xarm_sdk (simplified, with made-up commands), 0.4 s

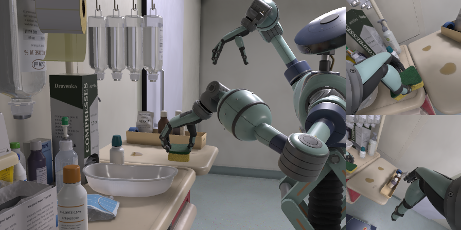R 383 -4 1321, 0 0 -100, 100 0 0, 96, tips 15 -12 123, 21 106 124, 4 106 125, -13 107 122. L 505 324 1059, 12 -17 -98, -99 -12 -10, 49, tips 16 -15 125, 21 -78 125, 4 -78 125, -13 -75 122. Camera 253 1432 1346, 24 -96 -16, -97 -24 1
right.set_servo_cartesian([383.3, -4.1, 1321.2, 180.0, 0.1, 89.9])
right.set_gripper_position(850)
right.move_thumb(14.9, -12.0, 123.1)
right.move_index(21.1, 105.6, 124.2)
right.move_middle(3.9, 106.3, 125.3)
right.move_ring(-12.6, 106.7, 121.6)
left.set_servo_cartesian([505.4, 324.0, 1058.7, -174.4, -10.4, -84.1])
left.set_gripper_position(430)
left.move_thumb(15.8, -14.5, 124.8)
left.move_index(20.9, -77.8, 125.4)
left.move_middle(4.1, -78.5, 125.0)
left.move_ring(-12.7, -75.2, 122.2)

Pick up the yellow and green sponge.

right.set_servo_cartesian([384.0, -4.3, 1320.7, 180.0, 0.1, 89.9])
left.set_servo_cartesian([497.3, 229.6, 1056.7, -174.0, -10.6, -89.4])
left.set_gripper_position(307)
left.move_thumb(14.9, -17.3, 124.7)
left.move_index(20.9, -76.8, 125.4)
left.move_middle(4.1, -77.3, 124.8)
left.move_ring(-12.6, -72.8, 122.0)
